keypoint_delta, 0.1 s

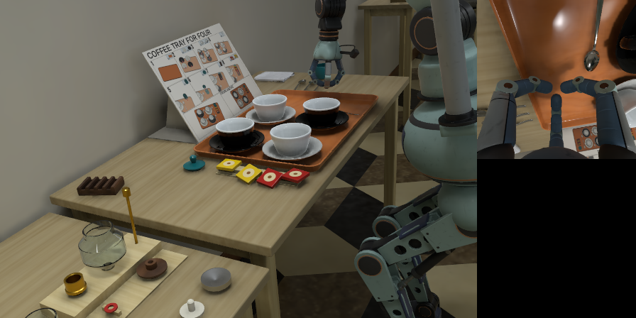R 232 485 1556, -10 99 -7, -91 -11 -41, 15, tips 0 -16 132, 13 8 133, -13 7 132. Base. Camera 1305, -4 41 91, 99 11 0

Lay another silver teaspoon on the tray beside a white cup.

R495501551511499500496501520t500500500i500500500m500500501 B500500500
